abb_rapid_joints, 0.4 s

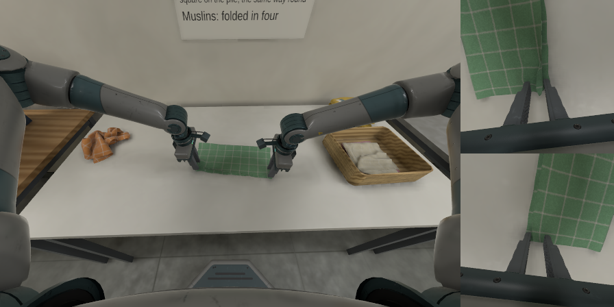R joints 103 38 -123 124 -103 61 2, 516 -173 23, 12 5 -99, 99 -7 12, 26. L joints 105 33 -125 116 83 -55 -11, 554 149 24, 11 -7 -99, -99 6 -12, 26. Torso joints 653. Base. Head 0 49. Camera 134 0 576, 66 0 -75, 0 -100 0
T_ROB_R: MoveAbsJ [103.3,37.8,-122.9,124.3,-103.0,60.7,2.2], vmax, fine, tool0;
T_ROB_R: g_MoveTo 25.8;
T_ROB_L: MoveAbsJ [105.1,32.9,-125.2,116.4,83.1,-55.4,-10.5], vmax, fine, tool0;
T_ROB_L: g_MoveTo 26.2;
Set_torso [653.3];
Set_base [0.0,0.0,0.0];
Set_head [0.0,48.7];

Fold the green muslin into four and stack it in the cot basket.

T_ROB_R: MoveAbsJ [102.2,37.0,-121.2,116.2,-84.2,62.6,-12.7], vmax, fine, tool0;
T_ROB_L: MoveAbsJ [103.1,31.3,-122.7,107.8,101.6,-61.3,-25.2], vmax, fine, tool0;
Set_base [0.0,0.1,0.0];
Set_head [0.0,48.6];
